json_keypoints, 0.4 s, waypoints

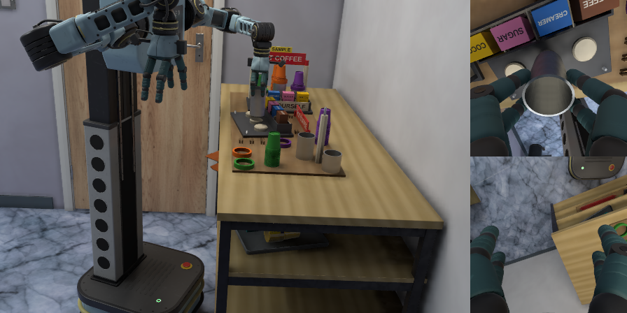R 319 -411 308, 0 0 -100, 0 100 0, 112, tips 19 -66 131, 19 66 131, -19 66 131, -19 -66 131. L 346 287 147, 0 0 -100, 19 -98 0, 39, tips 19 27 130, 19 -28 131, -19 -28 131, -19 28 131. Base. Camera 857 -1428 619, -30 87 -39, 94 35 6
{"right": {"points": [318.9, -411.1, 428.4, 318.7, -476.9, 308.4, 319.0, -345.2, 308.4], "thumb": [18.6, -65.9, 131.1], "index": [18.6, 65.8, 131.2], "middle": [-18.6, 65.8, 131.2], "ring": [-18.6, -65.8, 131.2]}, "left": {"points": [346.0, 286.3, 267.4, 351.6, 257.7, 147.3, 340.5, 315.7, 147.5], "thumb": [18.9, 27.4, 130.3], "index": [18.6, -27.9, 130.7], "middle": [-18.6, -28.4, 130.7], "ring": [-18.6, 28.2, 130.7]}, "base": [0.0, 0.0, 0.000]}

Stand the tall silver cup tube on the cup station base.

{"right": {"points": [318.9, -411.0, 428.4, 318.5, -476.9, 308.4, 318.9, -345.2, 308.4], "thumb": [18.6, -65.8, 131.2], "index": [18.6, 65.7, 131.2], "middle": [-18.6, 65.7, 131.2], "ring": [-18.6, -65.7, 131.2]}, "left": {"points": [344.9, 286.5, 261.5, 349.5, 265.0, 141.5, 341.2, 308.4, 141.5], "thumb": [18.7, 19.0, 128.6], "index": [18.6, -14.2, 127.0], "middle": [-18.6, -13.7, 127.1], "ring": [-18.6, 14.3, 127.0]}, "base": [0.0, -0.3, 0.000]}
